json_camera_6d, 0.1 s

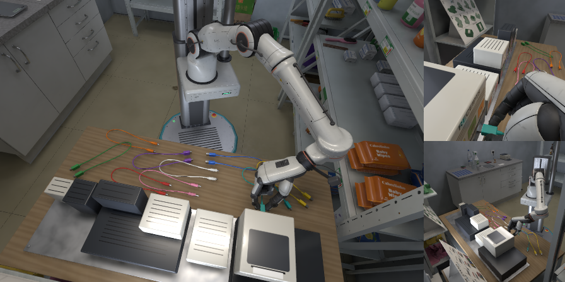R 179 221 707, -14 89 44, -98 -19 7, 0, tips 18 56 175, 23 89 177, 9 64 89, -14 61 79, -32 60 72. Base. Camera 810, 5 -57 -82
{"arm": {"position": [0.179, 0.221, 0.707], "rotation": [-0.144, 0.424, -0.894, -0.980, -0.187, 0.070], "gripper": 0.000, "thumb": [0.018, 0.056, 0.175], "index": [0.023, 0.089, 0.177], "middle": [0.009, 0.064, 0.089], "ring": [-0.014, 0.061, 0.079], "little": [-0.032, 0.060, 0.072]}, "base": [0.000, 0.000, 0.000]}

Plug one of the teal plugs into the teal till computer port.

{"arm": {"position": [0.184, 0.193, 0.710], "rotation": [-0.144, 0.414, -0.899, -0.980, -0.185, 0.072], "gripper": 0.000, "thumb": [0.020, 0.071, 0.170], "index": [0.025, 0.074, 0.173], "middle": [0.009, 0.064, 0.089], "ring": [-0.014, 0.061, 0.079], "little": [-0.031, 0.060, 0.072]}, "base": [0.000, 0.000, 0.000]}
